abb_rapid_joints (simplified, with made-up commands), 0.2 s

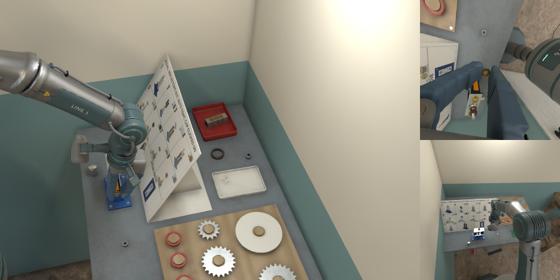R joints -26 32 104 1 58 -88, 461 212 151, -23 -9 -97, -89 -38 24, 17. Torso joints 244. Base. Camera 767 -479 1145, -6 68 -73, 99 13 4
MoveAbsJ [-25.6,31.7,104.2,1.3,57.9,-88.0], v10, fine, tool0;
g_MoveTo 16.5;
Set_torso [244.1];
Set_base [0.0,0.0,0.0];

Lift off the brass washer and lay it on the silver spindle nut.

MoveAbsJ [-22.0,35.4,105.3,-0.3,53.0,-90.7], v300, fine, tool0;
g_MoveTo 13.9;
Set_base [0.1,0.0,0.0];
